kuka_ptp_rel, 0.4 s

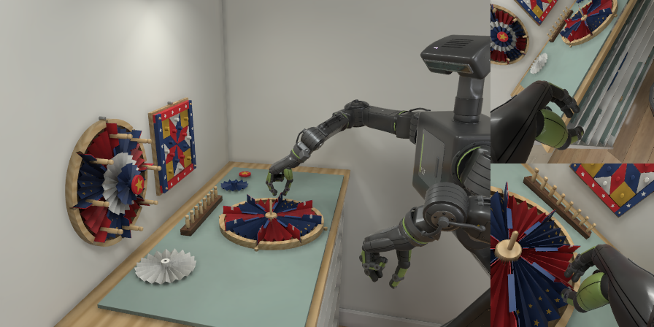R joints 88 62 -96 116 49 -69 73, 505 -270 930, 3 -2 -100, 99 -16 3, 18, tips 15 30 124, 24 63 126, 6 63 125, -10 40 66, -21 39 60. L joints 110 109 -96 127 109 -70 -28, 303 371 1006, 1 0 -100, -70 71 0, 22, tips 15 -28 125, 24 -65 125, 7 -65 125, -10 -41 66, -21 -40 59. Torso joints 404. Base. Camera 525 1134 1511, 7 -95 -32, -100 -6 -3

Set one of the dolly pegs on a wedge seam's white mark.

R: PTP_REL {A1 6.97, A2 7.56, A3 2.07, A4 9.14, A5 15.35, A6 6.00, A7 -23.55}
R: GRIP(22.5)
L: PTP_REL {A1 -0.04, A2 -0.01, A3 -0.08, A4 -0.02, A5 -0.04, A6 0.09, A7 -0.03}
